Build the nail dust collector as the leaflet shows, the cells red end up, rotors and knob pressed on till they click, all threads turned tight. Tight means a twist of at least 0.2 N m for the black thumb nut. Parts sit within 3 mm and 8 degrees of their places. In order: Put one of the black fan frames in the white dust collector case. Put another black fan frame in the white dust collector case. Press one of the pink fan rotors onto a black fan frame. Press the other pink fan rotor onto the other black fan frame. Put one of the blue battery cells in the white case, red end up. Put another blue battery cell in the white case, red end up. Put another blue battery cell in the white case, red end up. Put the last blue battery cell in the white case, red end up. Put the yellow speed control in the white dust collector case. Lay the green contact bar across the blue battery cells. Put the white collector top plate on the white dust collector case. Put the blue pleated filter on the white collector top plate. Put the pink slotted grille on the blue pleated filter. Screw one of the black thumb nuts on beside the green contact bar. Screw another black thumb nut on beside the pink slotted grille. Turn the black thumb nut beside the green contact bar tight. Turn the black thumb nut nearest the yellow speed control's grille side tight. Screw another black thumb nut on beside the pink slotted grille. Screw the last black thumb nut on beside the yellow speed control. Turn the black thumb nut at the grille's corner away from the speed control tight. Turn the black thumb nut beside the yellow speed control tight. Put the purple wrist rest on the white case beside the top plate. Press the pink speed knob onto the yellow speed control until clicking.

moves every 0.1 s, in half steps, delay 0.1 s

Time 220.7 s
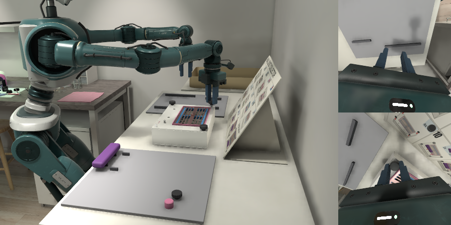C518 R544592558501600500560499420025e484538512 L522582641500600501415499553036e451531665

R500502500
hold
hold
R500504500
R500506500499500502511
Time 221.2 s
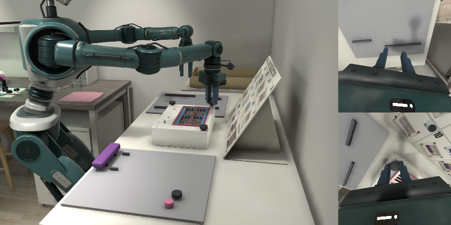C518 R544593558501600500561499420025e484538512 L522582641500600501415499553036e451531665

hold
hold
hold
R501496498
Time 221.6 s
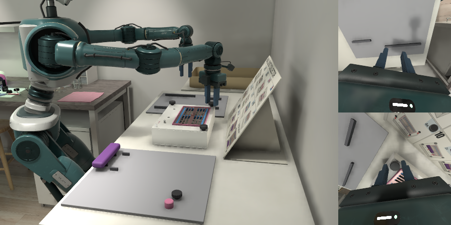C518 R544593558500600499561499420036e484538512 L522582641500600501415499553036e451531665

R501478498
R498458493
R488452461
R477460424500498500500
